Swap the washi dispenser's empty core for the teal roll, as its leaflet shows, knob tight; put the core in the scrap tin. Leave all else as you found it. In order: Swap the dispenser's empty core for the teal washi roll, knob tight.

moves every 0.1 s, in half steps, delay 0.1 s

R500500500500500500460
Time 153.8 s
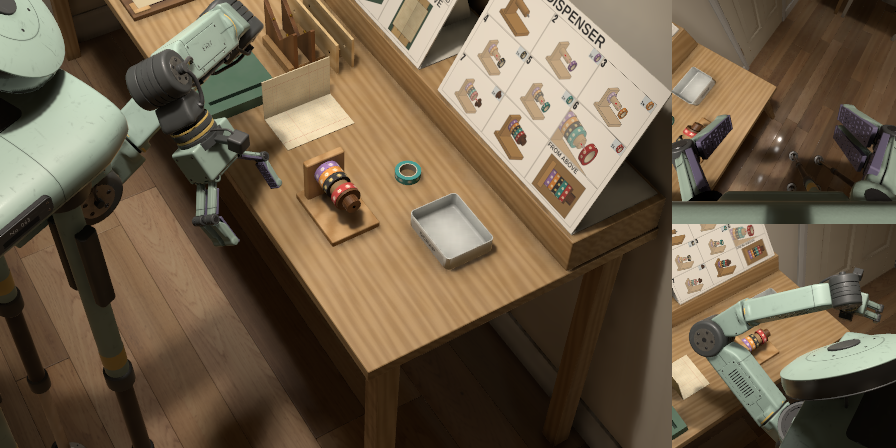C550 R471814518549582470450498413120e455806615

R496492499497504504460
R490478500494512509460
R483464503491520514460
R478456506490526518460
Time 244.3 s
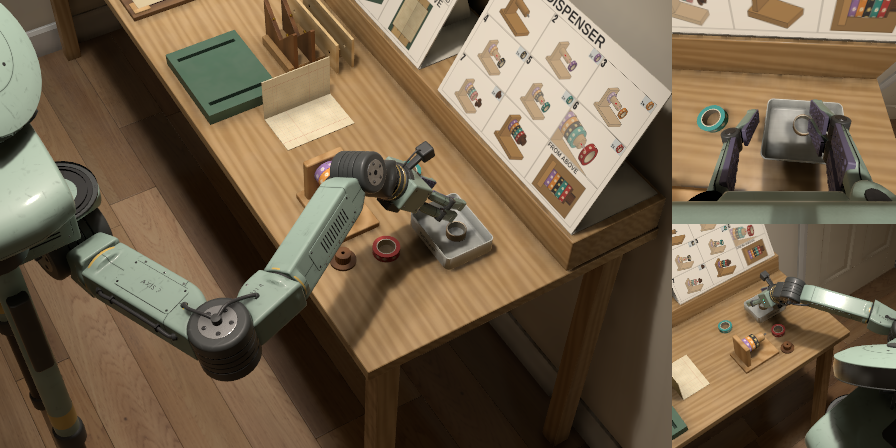C550 R545872581559569541557500418064e461837478

R460514596500474498500
R461520590502476498500
R463522584502476498500
R470522569502480500500e522510533
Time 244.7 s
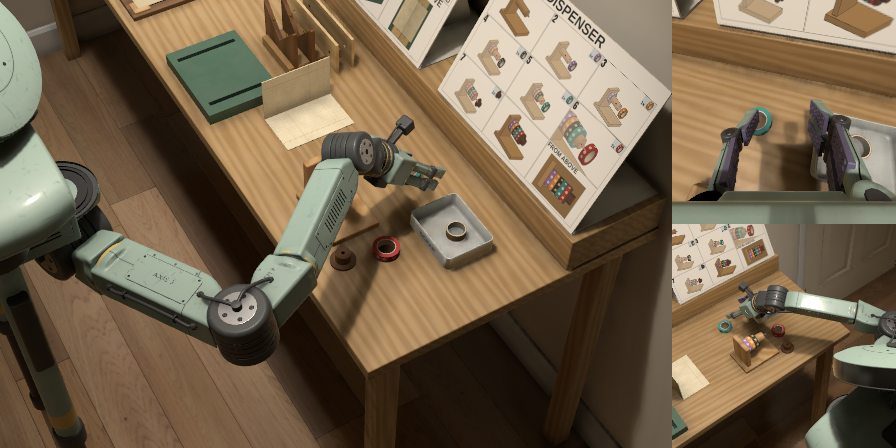C550 R537875601551568552571500430064e467840486

R480516547500488500500
R489508522500494500500
hold
hold
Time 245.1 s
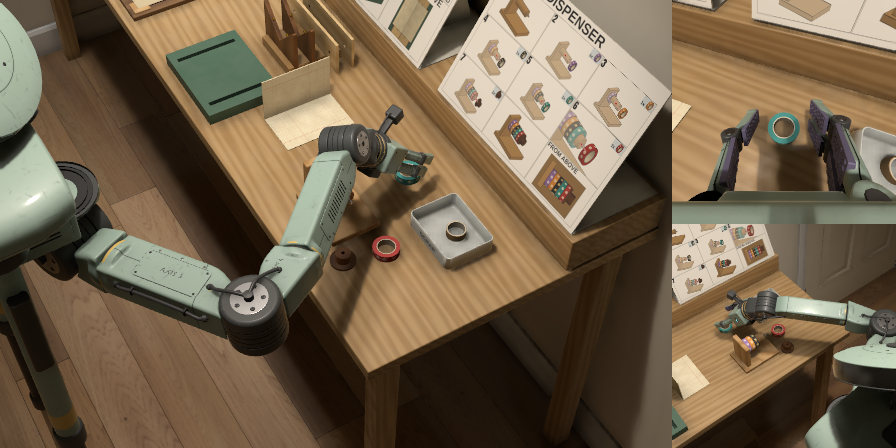C550 R533878610547568556577500436064e471841491

hold
hold
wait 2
R500516500
R500532500
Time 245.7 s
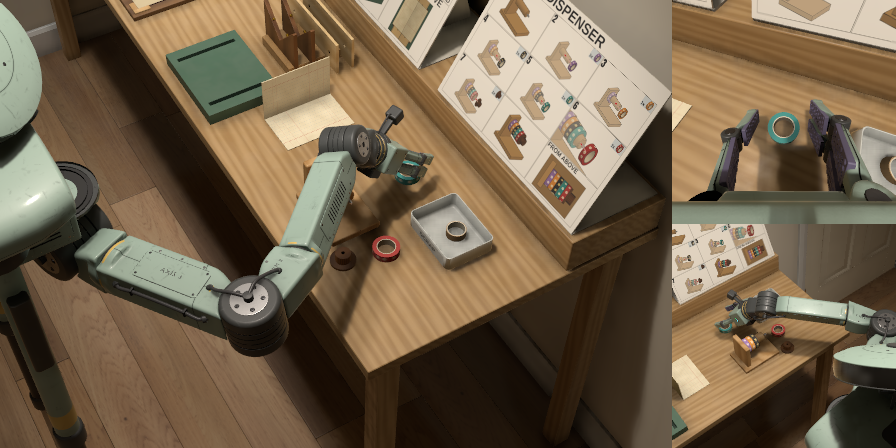C550 R533879610547568556577500436064e471841491

R500540500
R498534500
R498520500
hold
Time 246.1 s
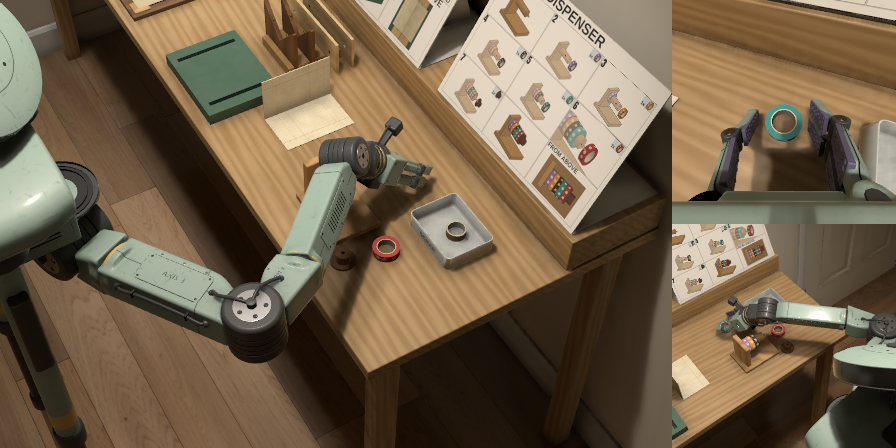C550 R533886610547568556577500436064e471845491

hold
R500500500500500500477
hold
hold
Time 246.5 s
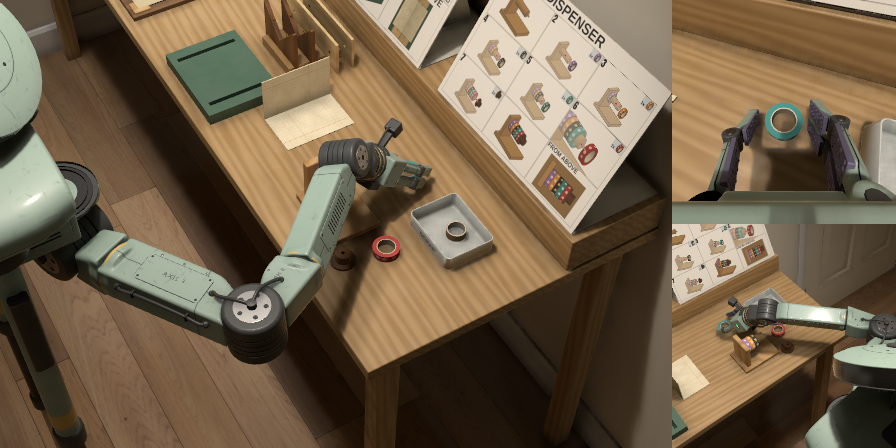C550 R533886610547568556577500436060e471846491

hold
hold
hold
hold
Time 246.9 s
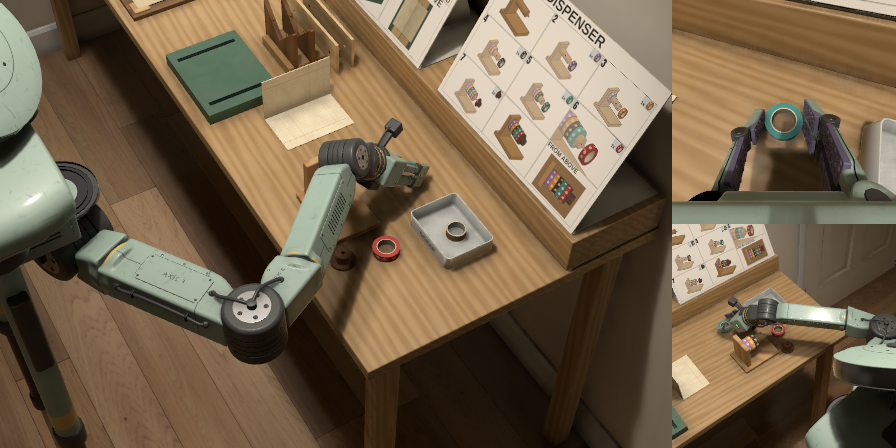C550 R533886610547568556577500436049e471846491

R500500500500500500490
hold
hold
hold
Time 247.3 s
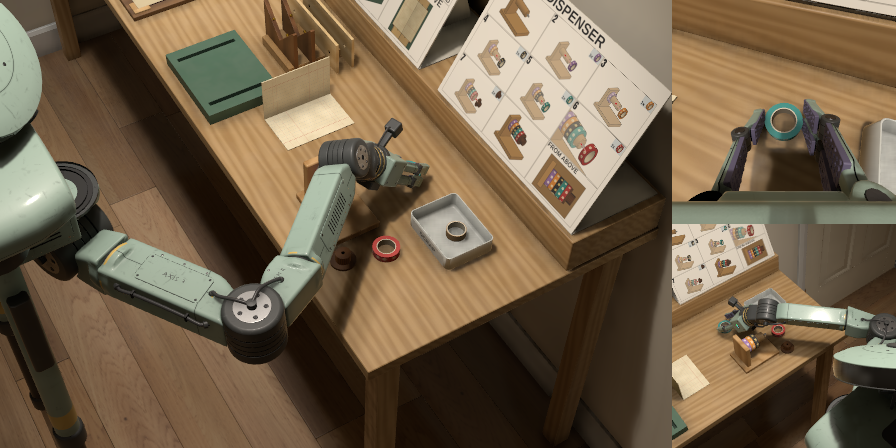C550 R533886610547568556577500436048e471846491

hold
R500474498
R499448494501502504500
R496450479505510515500
R495470466509516524500
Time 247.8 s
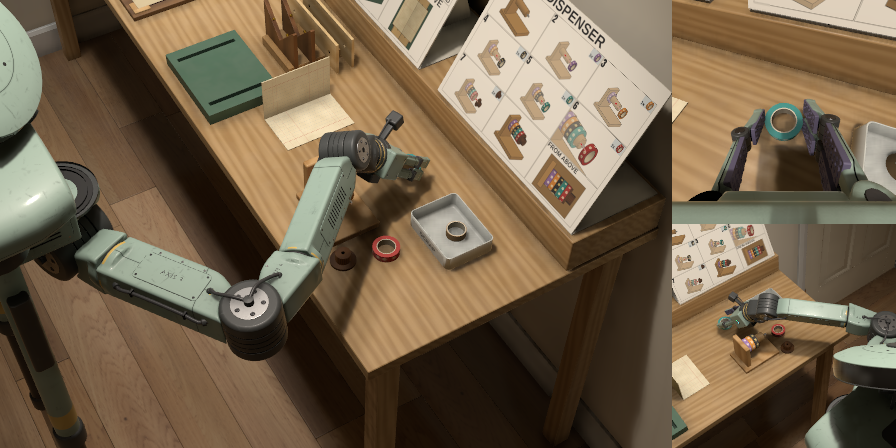C550 R533879609546569556576503435048e471843491

R496482460511520529500
R494486458512522531500
R494488460512520531500
R493490462510520531500
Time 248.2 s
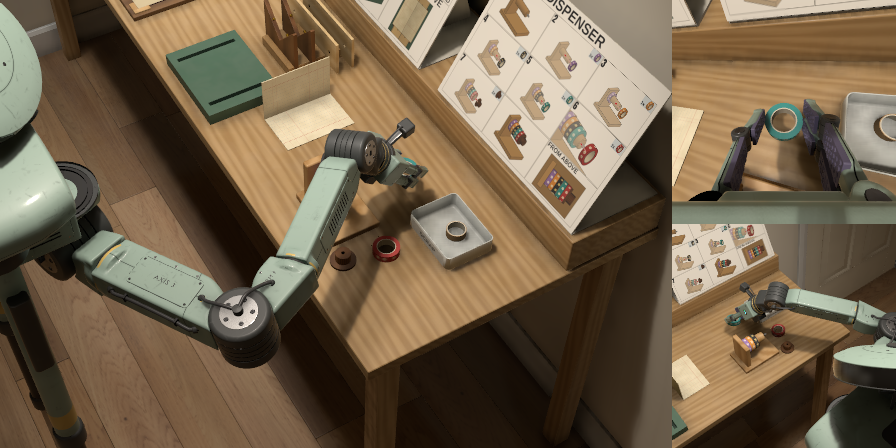C550 R531876600539573555562523425048e468842486

R491490464510520531500
R491490464511520529500
R491490465511520529500
R491492465510520531500
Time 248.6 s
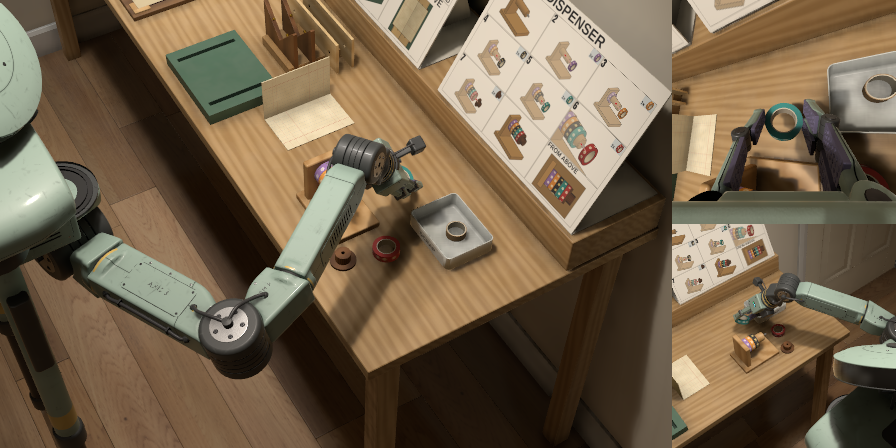C550 R530873592531577556544541420048e465842482

R488492467510520531500
R488494467510520531500
R488496469510520531500
R487496473511520529500
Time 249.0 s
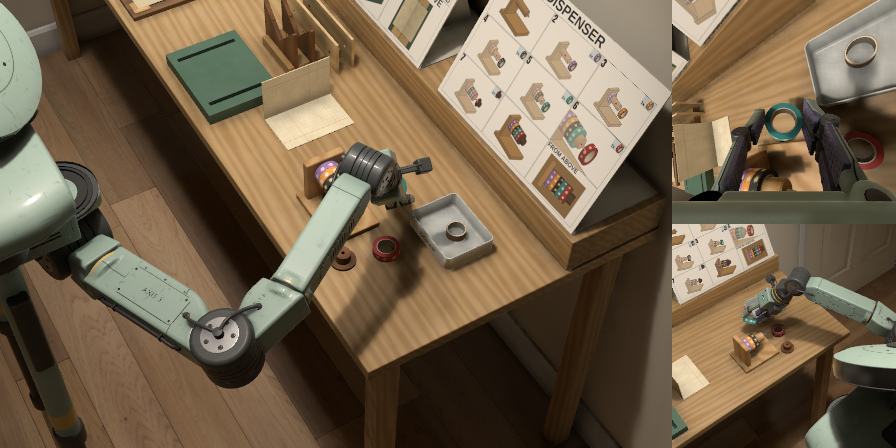C550 R527872585522578558520555419048e462843478

R485496473512520531500
R485496473512520531500
R487498475511520529500
R484500476511520529500
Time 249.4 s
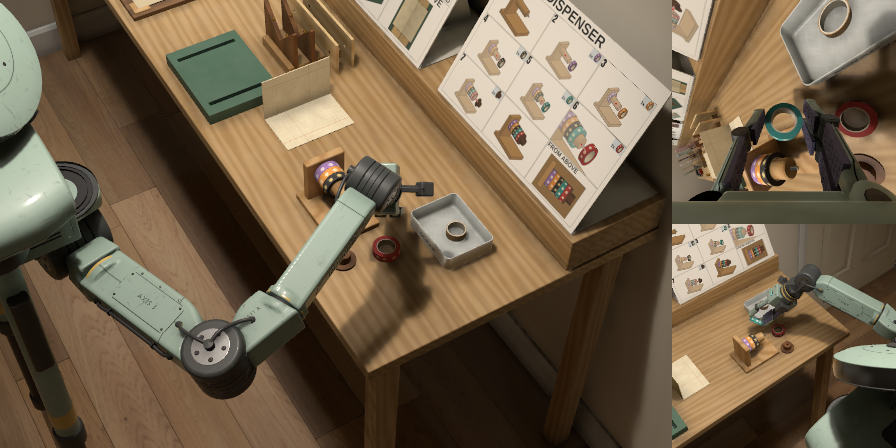C550 R524871579514577562495563423048e459845475

R484500478510520531500
R484502476510520531500
R482502478510518531500
R482504480512520531500
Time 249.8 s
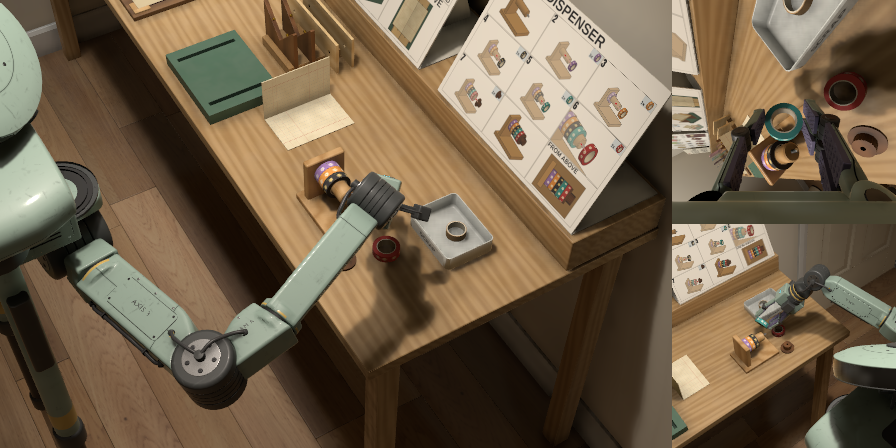C550 R521871574507575566469565430048e455847471

R481504482512520531500
R481504482511520529500
R479504483511520529500
R479504483511520529500
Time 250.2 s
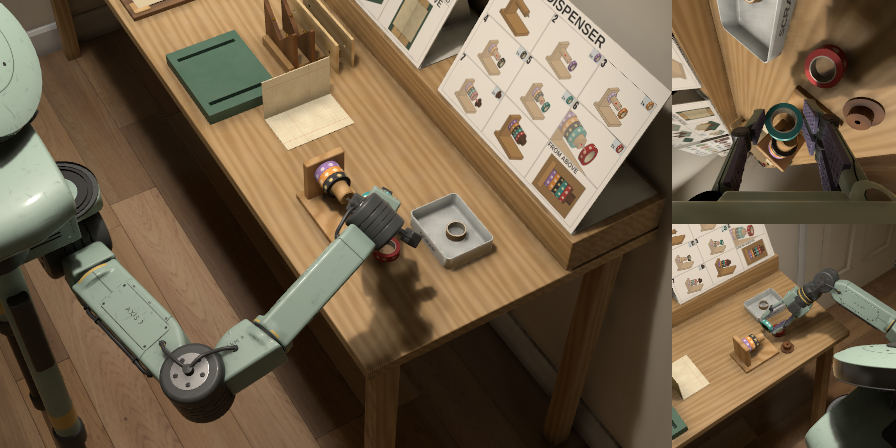C550 R517872570501570572445561442048e451850467

R480506486511518529500
R482506490509516526500
R480506506506512520500
R480504516504506509500
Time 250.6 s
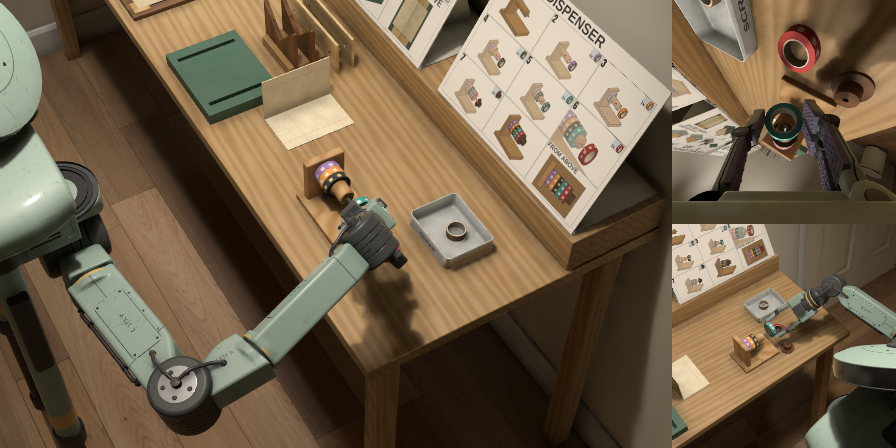C550 R512873568498564577427551455048e447852464

R487500516
hold
hold
hold
hold
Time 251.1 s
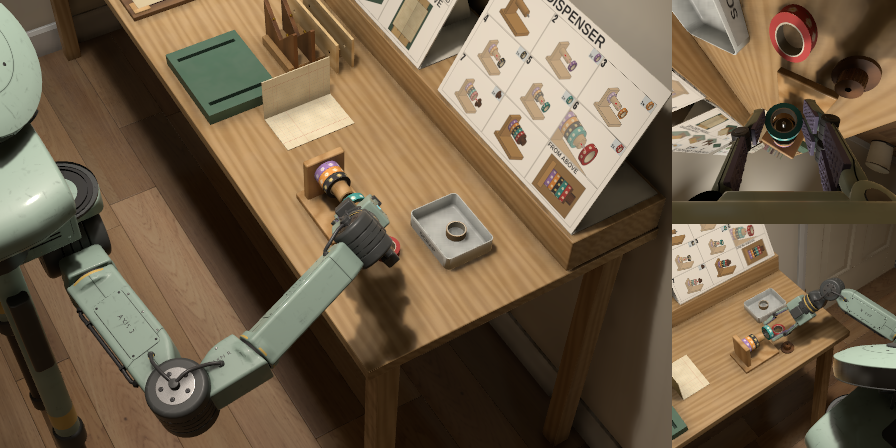C550 R510873570498563577425550456048e446853463

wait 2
R494500509
R488500520
R487500524
R487500522
R487500522
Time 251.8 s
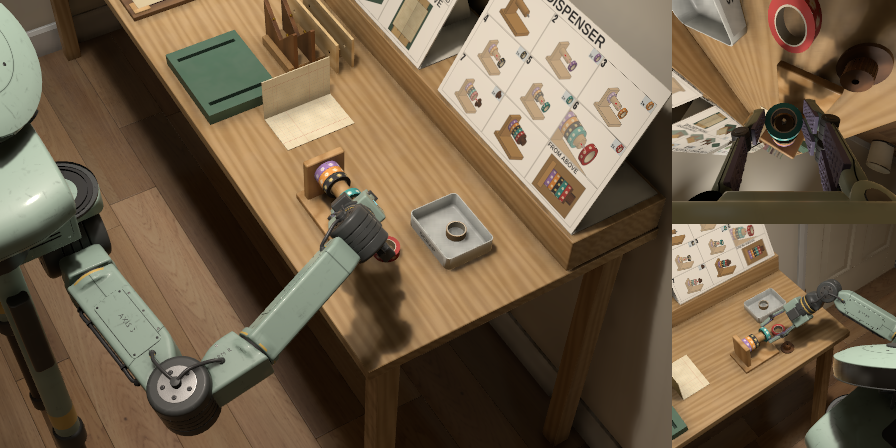C550 R508873573498563577425550456048e447852464

R485502523
R485502523
R487500522
R491500513
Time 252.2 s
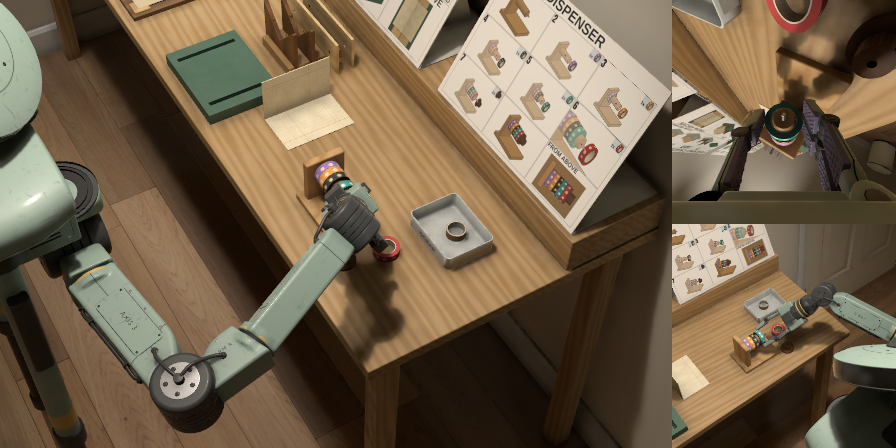C550 R505873578498563577425550457048e448851464

R497500504
hold
hold
R500500500500500502514
hold
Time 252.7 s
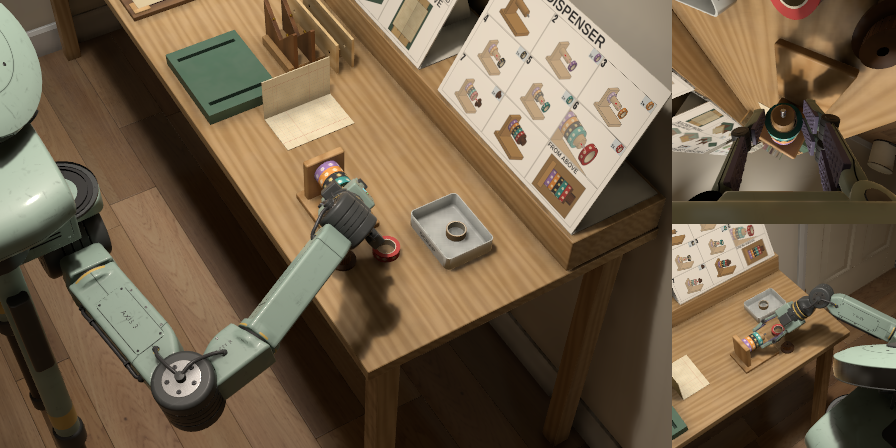C550 R504874580498563577425550456048e448851465

hold
hold
hold
hold
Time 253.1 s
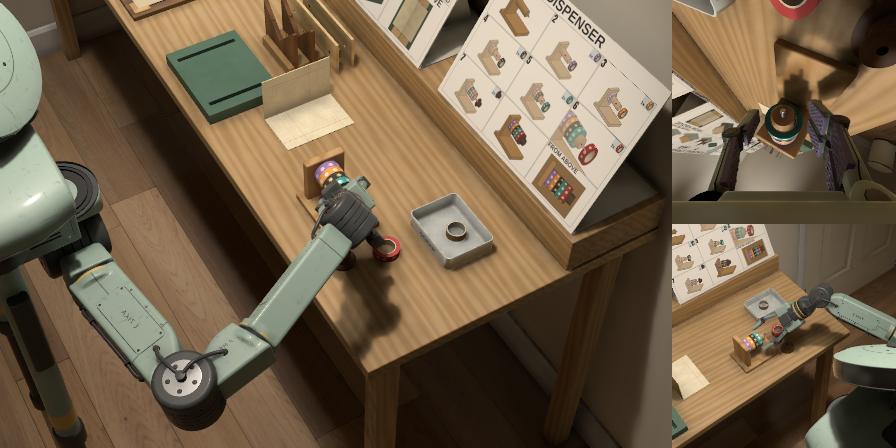C550 R504874580497563577425550456062e448851465

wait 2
R515500477
R530500453498500498503
R534498442495498495500
R531498449492496490500
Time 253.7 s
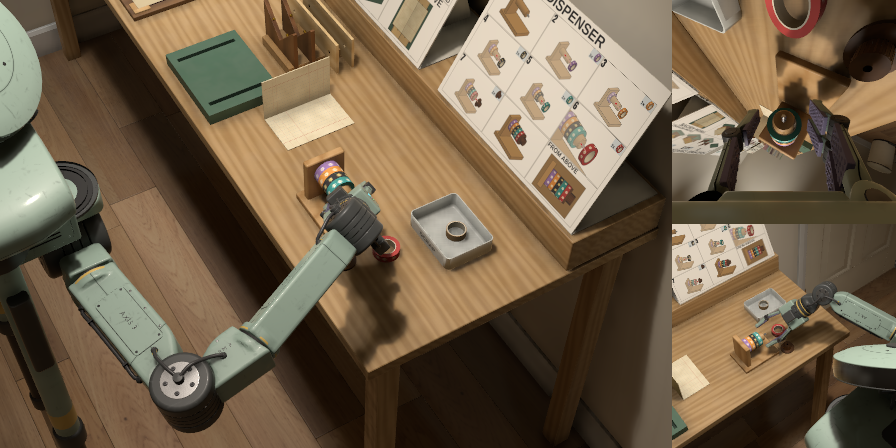C550 R507873575498564577425550456062e447851464

R523498466485492483500
R513500486478490475500
R507500497477488473500
R507500497477488473500
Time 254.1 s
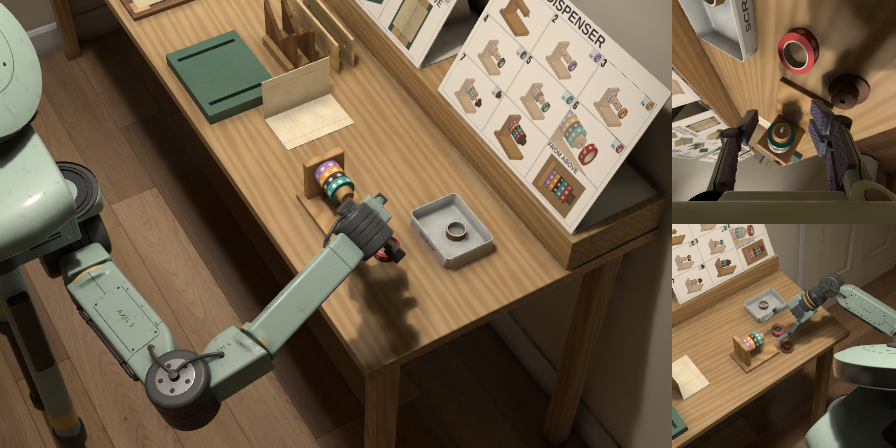C550 R512873568502571570434554447065e447847464

R509500498475486472500
R509500498475486472500
R507500497477488473500
R507502495479488473500
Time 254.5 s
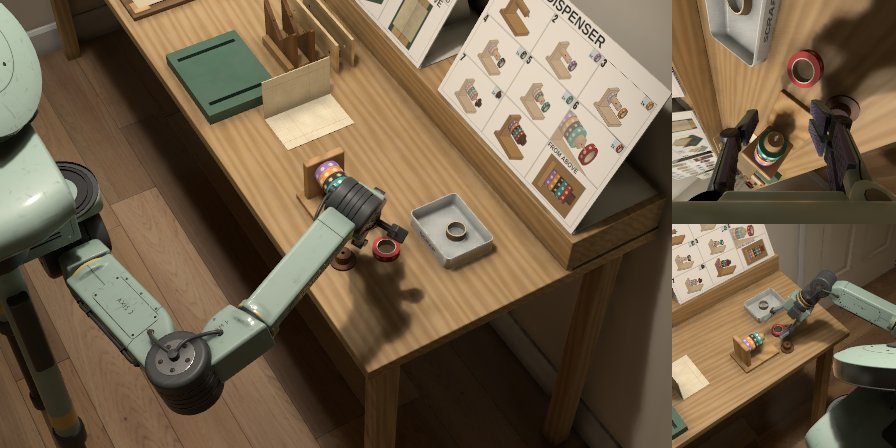C550 R514873567511581557452555432065e448838465

R507502495477488473500
R507504497477488473500
R509504498477488473500e502474509
R507504495477488473500
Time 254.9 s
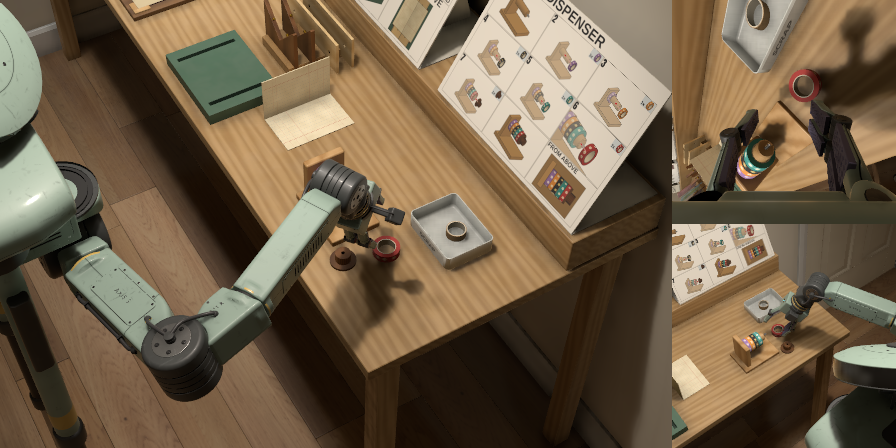C550 R516874566523586545469550419065e448831467

R507504495477486473500
R507504495477488473500
R509504498477488473500
R509506498477488473500
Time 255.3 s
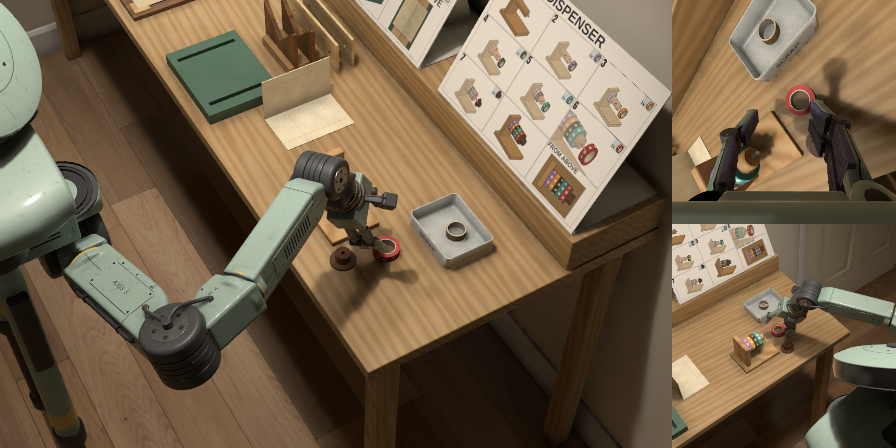C550 R517875565537587533487540409065e447825468

R507508497477488473500
R507506497477488473500
R507506497477488473500e503488507
R509508496477488473500e512518502
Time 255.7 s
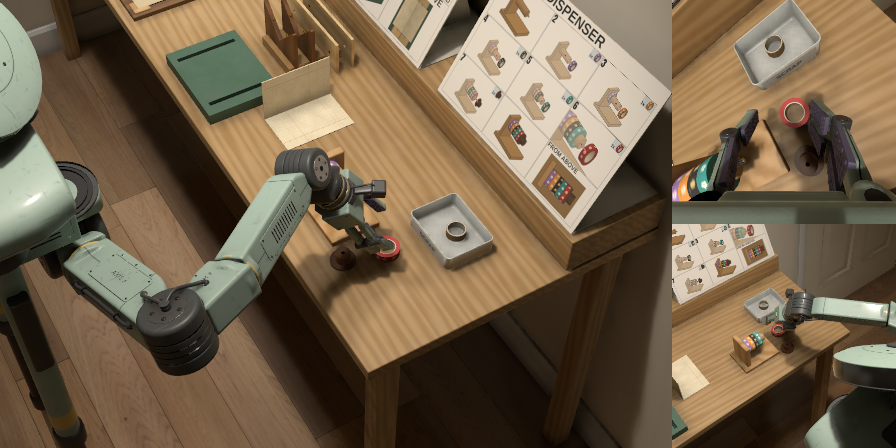C550 R519876565552582522502525403065e447819470

R509510498477488473500e514520503
R507510497478488475500e507502506
R505506497482490480500
R504504499487492485500
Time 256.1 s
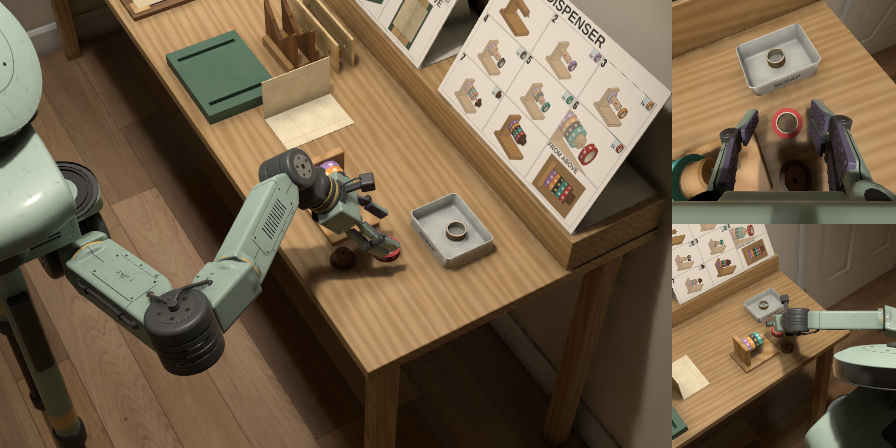C550 R521878564566574515514507401065e449821471

hold
hold
hold
hold
hold
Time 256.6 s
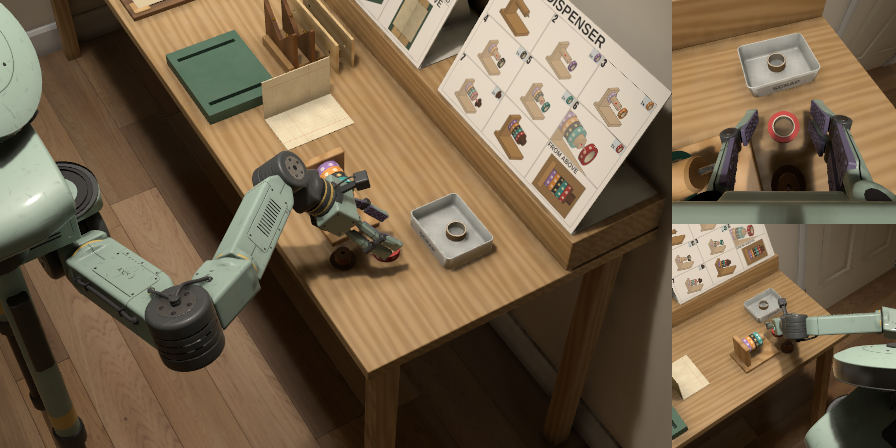C550 R521878564570570513518500402065e449820472

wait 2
R500518500
R500534500
R500538502
R500532502
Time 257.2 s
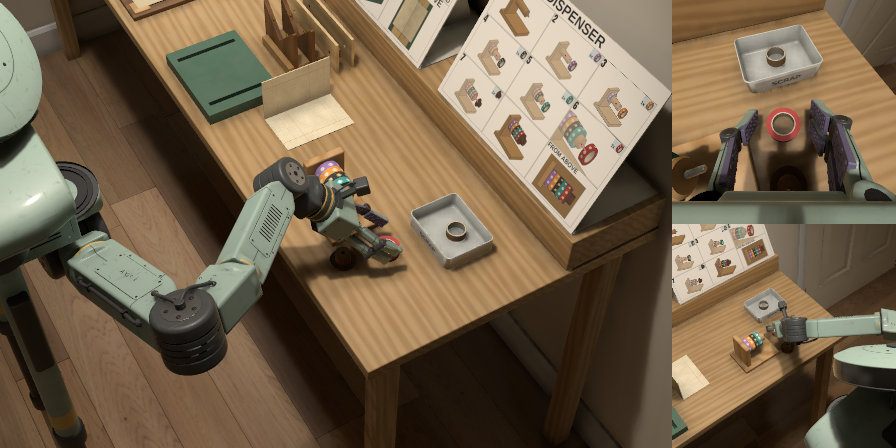C550 R521883564570570513518500402065e450823472

R500520500
hold
hold
R500500500500500500476
R500500500
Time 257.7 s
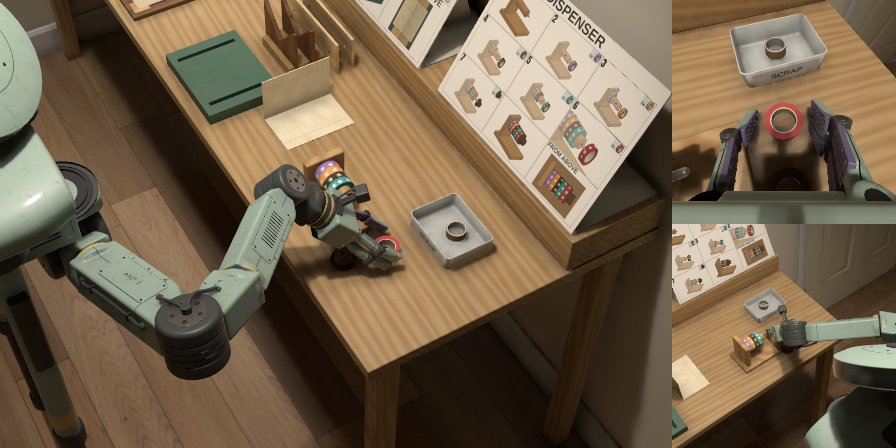C550 R521887564570570513518500402065e452826472

hold
hold
hold
hold
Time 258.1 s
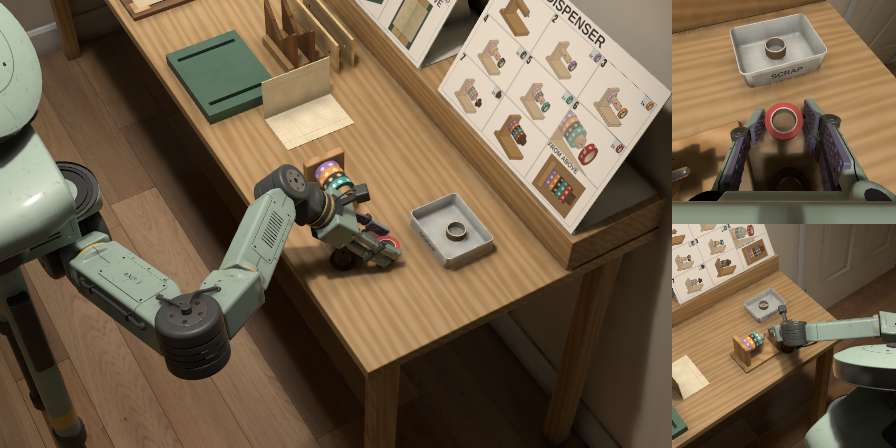C550 R521887564570570513518500402049e452826472

hold
hold
R500500500500500500490
hold
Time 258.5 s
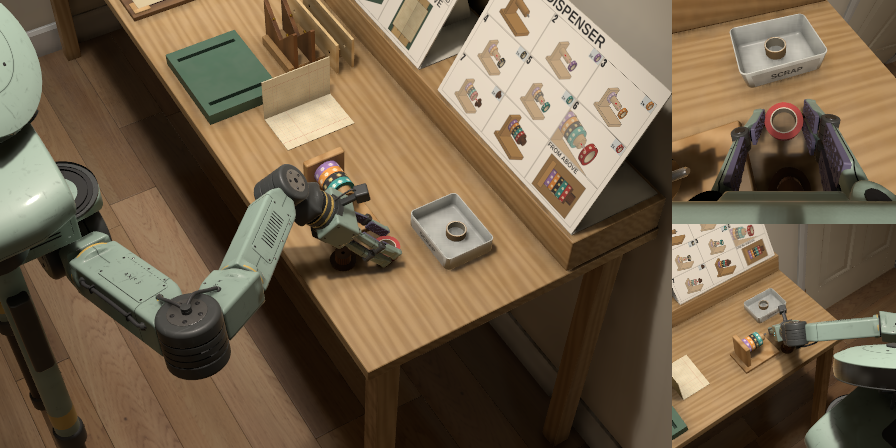C550 R521887564570570513518500402048e452826472

hold
hold
hold
R500472500
R498450500504502503500e485466501
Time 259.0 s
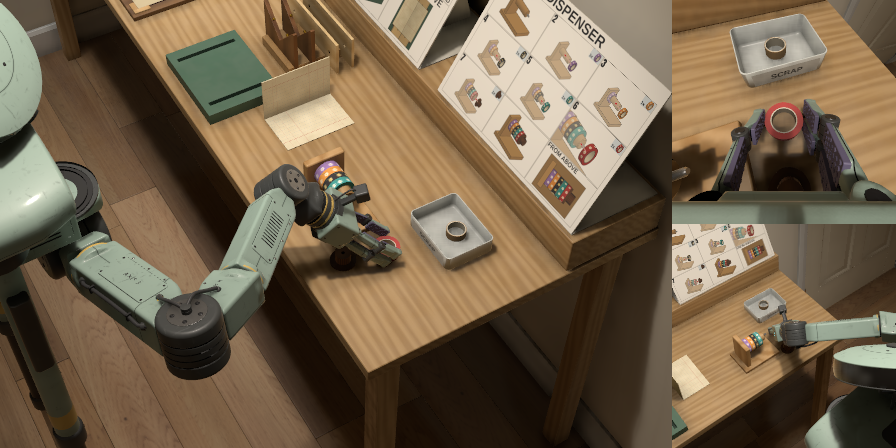C550 R521887564570570513518500402048e452826472

R496458501512506513500
R495482503518510522500
R494496501521512527500
R494496501523512527500
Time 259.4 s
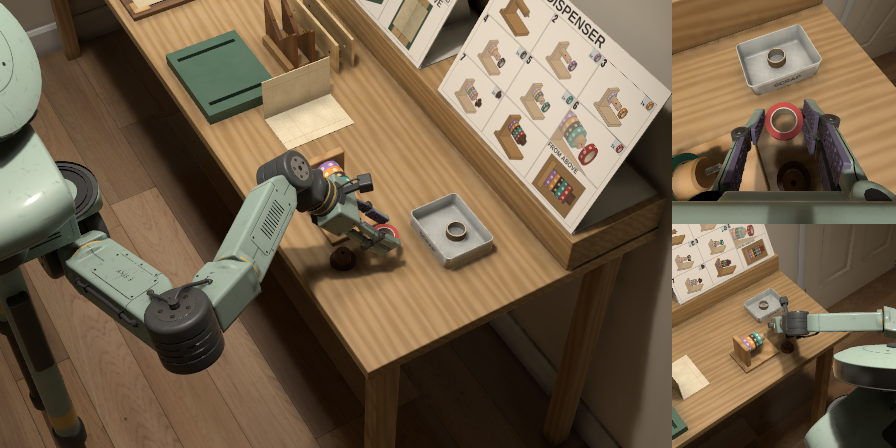C550 R521879564564575515513509401048e449822471

R493496503523512527500
R493496503523512527500
R493496503523512527500
R491498502523512527500
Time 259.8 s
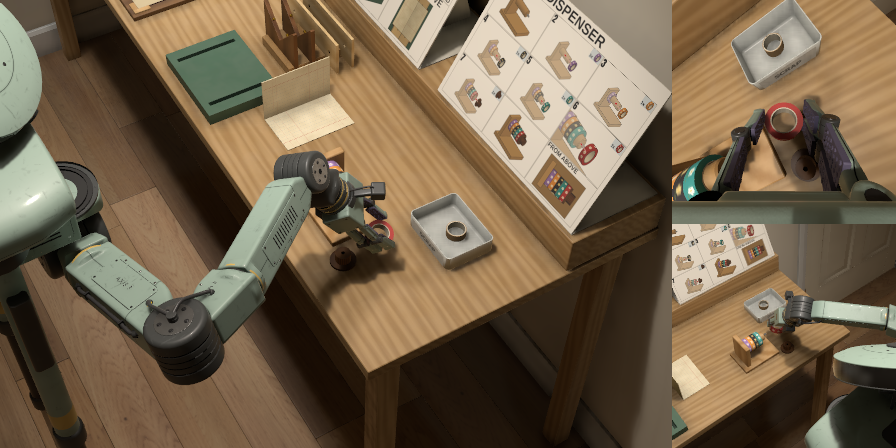C550 R519878565550583524501527404048e449826469

R493496503523512527500
R493496503521512527500
R493496503523510527500
R493496503523512527500
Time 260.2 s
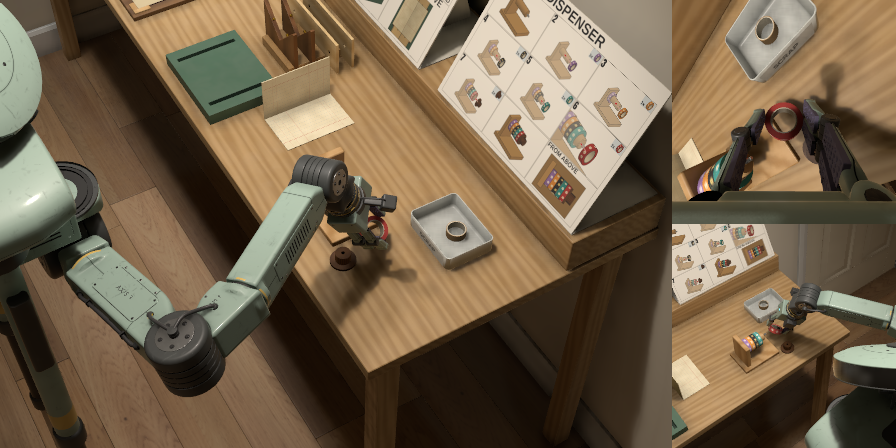C550 R517877565535587534485541410048e449831467

R494496501523512527500
R494496501523512527500
R493496503523512527500
R493496503523512527500
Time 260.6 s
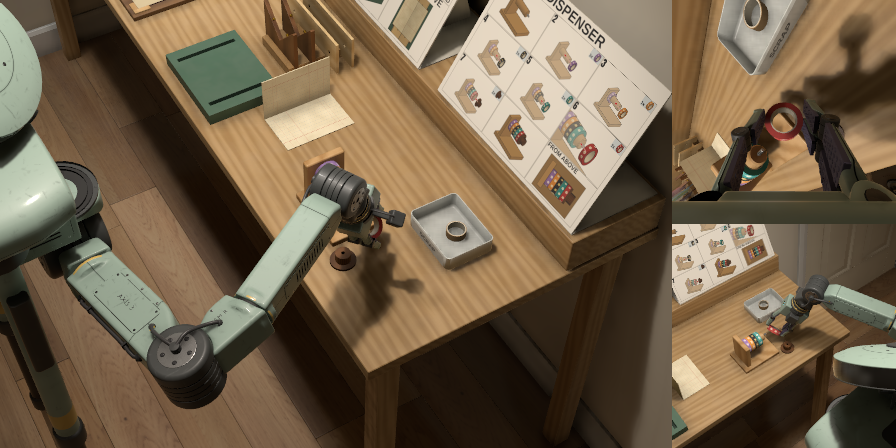C550 R516876566521586547468551420048e449838466

R493496503521512527500
R493496503521512527500
R493496503523512527500
R493496503523512527500
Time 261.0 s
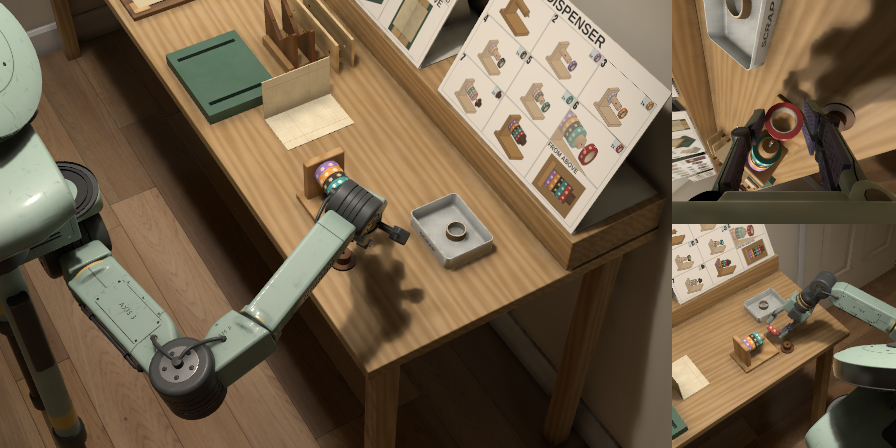C550 R514875566509580559451555433048e449844465

R493494503523512527500
R493494503523512525500
R494496501522510525500
R493496503520510524500
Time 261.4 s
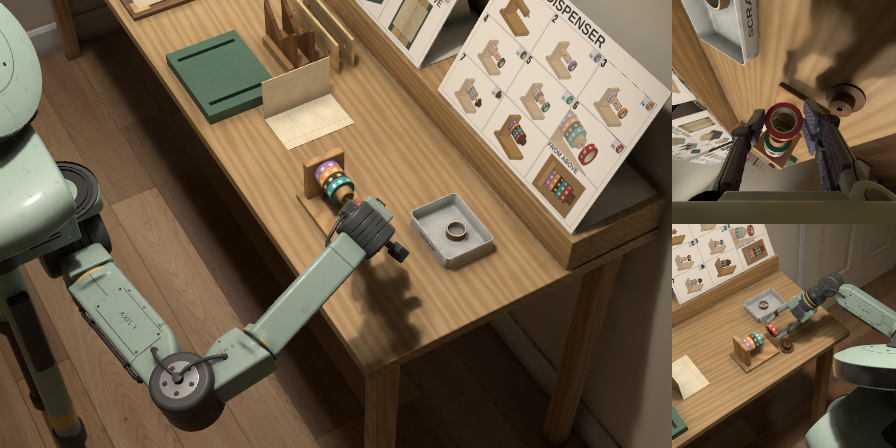C550 R513874567500570571434554447048e447852464

R489498514513506517500
R485498523507504507500
R488500518
R497500505
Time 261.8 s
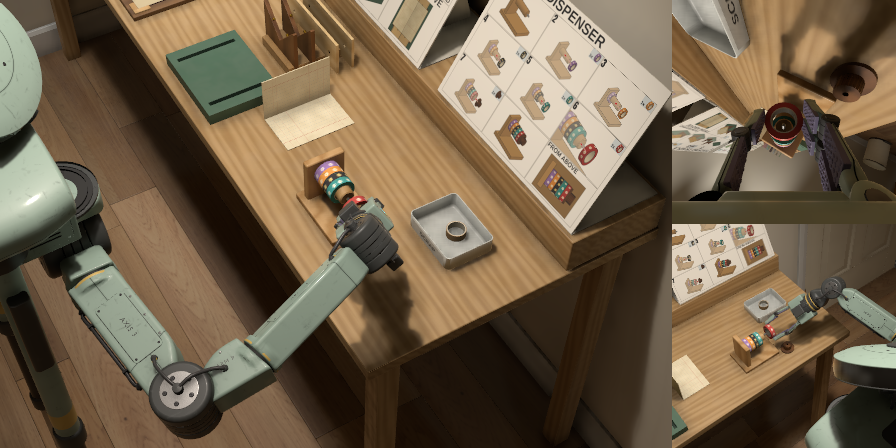C550 R511874570496562578425550456048e447856464

R500500500
hold
hold
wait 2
R494500509
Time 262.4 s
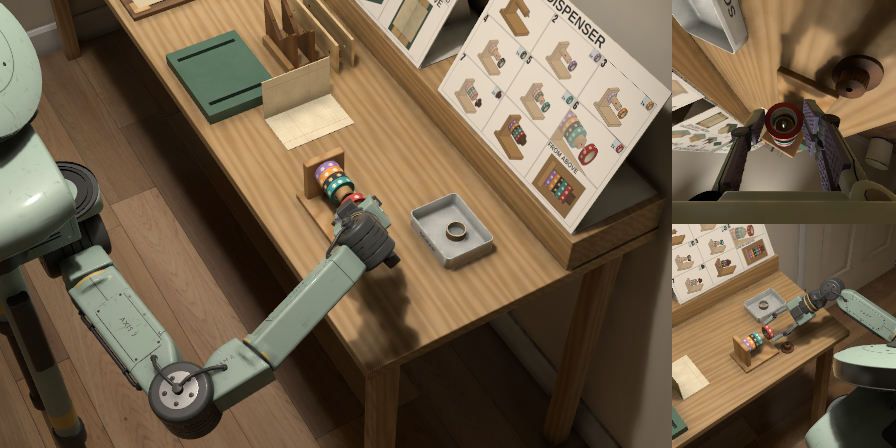C550 R510874570496562578425550457048e447856464

R488500520
R485500523
R488500520502500500500
R490500518
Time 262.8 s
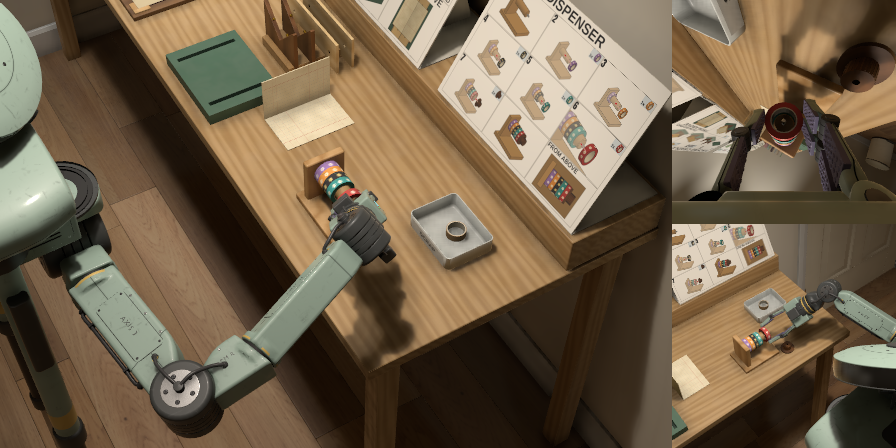C550 R508874573496562578425550456048e447856464

R490502518
R491500513
hold
R500500500
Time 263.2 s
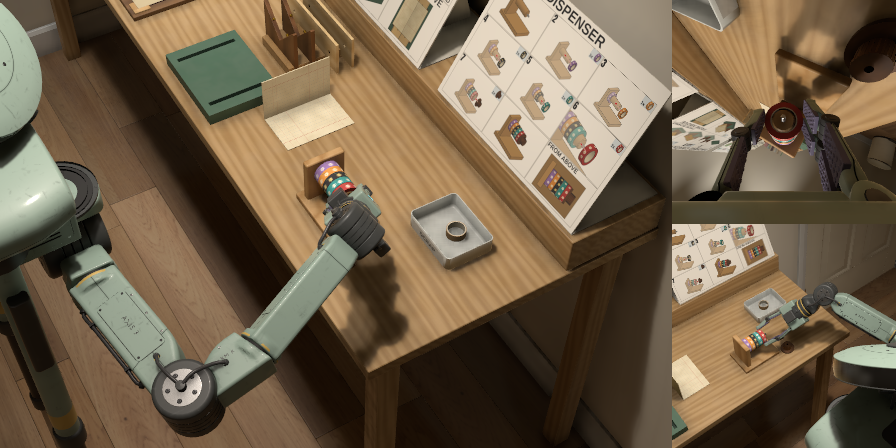C550 R506874577496561579425550457048e448856465

hold
R500500500500500500514
hold
hold
hold
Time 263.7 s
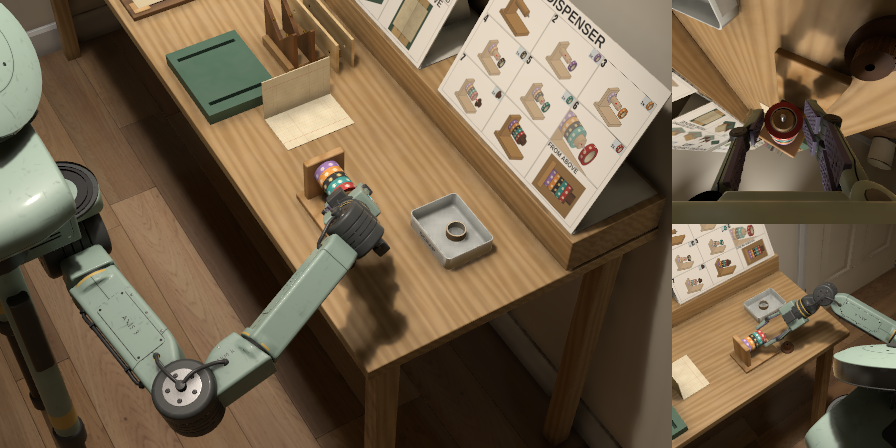C550 R506874577496561579425550457054e448856465

hold
hold
R515500477
R528500455498498500481
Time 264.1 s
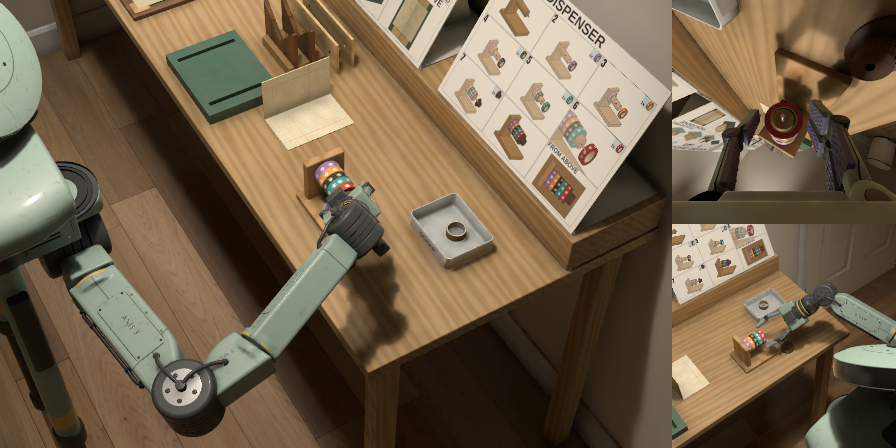C550 R506874577496561579425550457062e448856465

R526498452497488495500
R513498468492478488500
R502500482491470486500
R496498491489468484500
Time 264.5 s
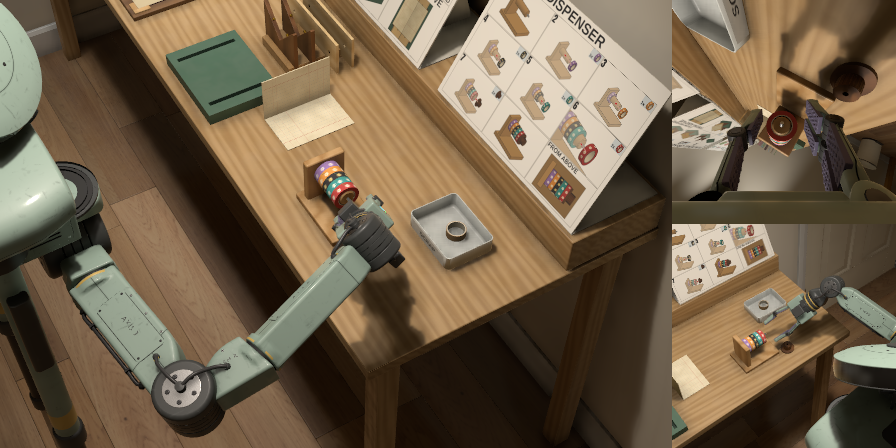C550 R511873568492564577431552450051e448856465

R495500495489468484500
R495500495489468484500
R493500494487468483500
R493500494489468484500
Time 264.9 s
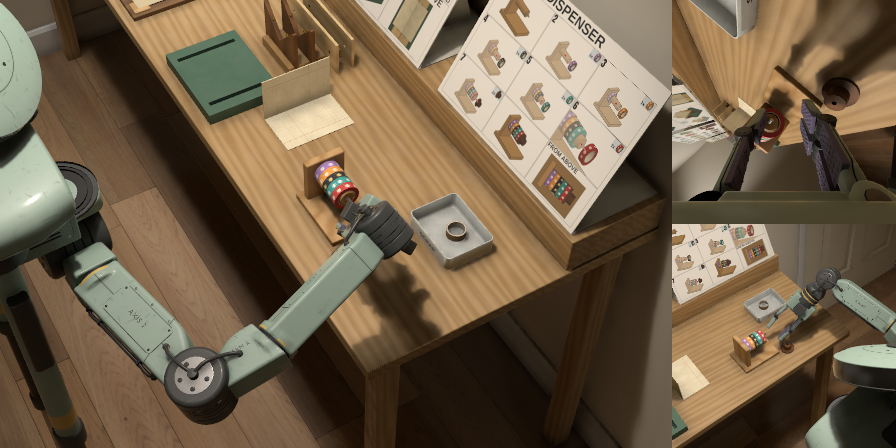C550 R510873567483571568452554431043e453853469

R493500494489466484500
R495502495489468484500
R495502495489468484500
R495502495489468484500
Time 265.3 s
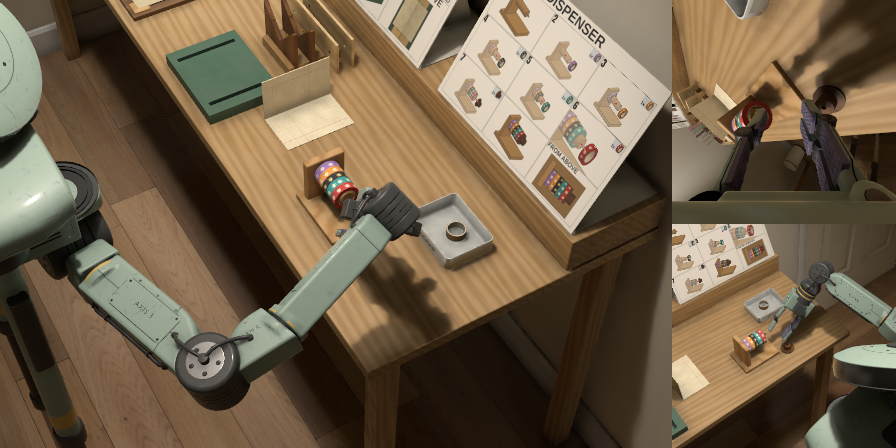C550 R508873565477579557477553418043e457849473

R495502493489468484500
R495502493489468484500
R495504495489468484500
R495504495489468484500
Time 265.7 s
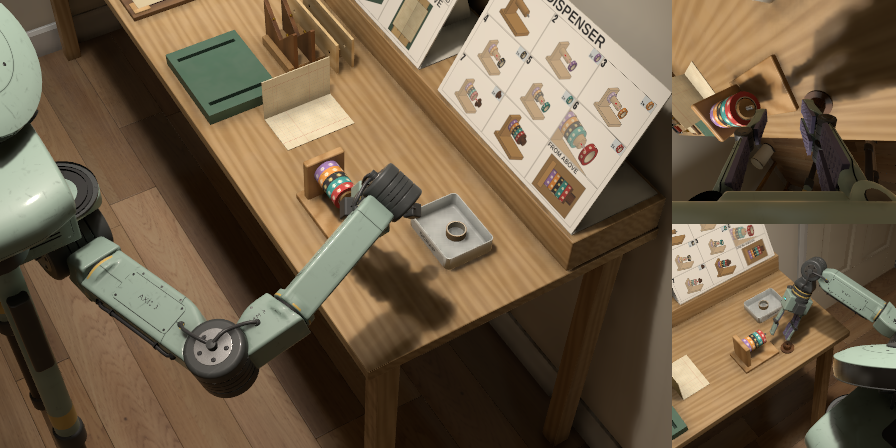C550 R507874564475586545504547412043e460845476

R493504494489468484500
R495506493487468483500
R495506493487468483500
R495506493489468484500
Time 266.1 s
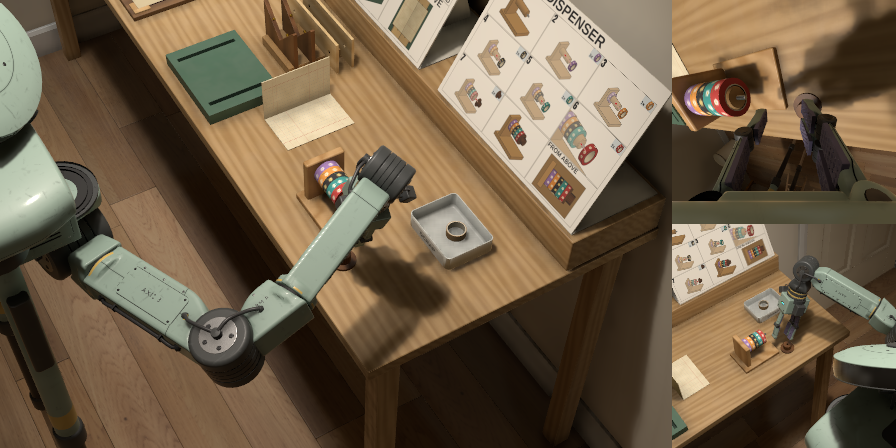C550 R506875563477592532530538413043e462842478

R495506495489468484500
R495506495489468485500
R495506495489466484500e499472504
R497506493489468484500e494460501
